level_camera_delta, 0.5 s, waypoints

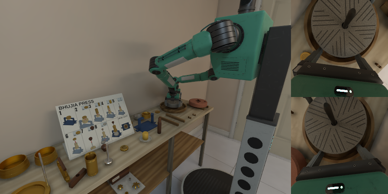R 303 483 1434, -10 92 -37, -96 0 28, 110. L 258 482 1273, 7 96 28, 97 0 -26, 110. Base. Camera 550, 0 30 95, 100 0 0

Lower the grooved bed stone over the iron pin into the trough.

R501503507500500500500 L499502495499500500500 B500500500
